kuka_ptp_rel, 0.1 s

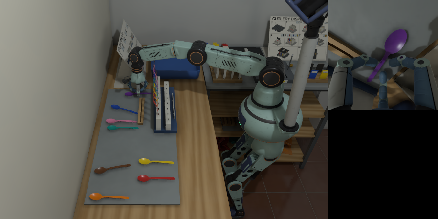R joints 16 72 31 4 73 65, 669 -184 868, -1 5 -100, 13 -99 -5, 29, tips 0 -22 133, 19 11 132, -20 12 133. Torso joints 303. Base. Camera 531 1266 1973, -1 -76 -65, -100 0 2

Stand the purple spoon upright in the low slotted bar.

PTP_REL {A1 -0.01, A2 0.17, A3 -0.02, A4 0.01, A5 -0.15, A6 -0.01}
GRIP(28.6)
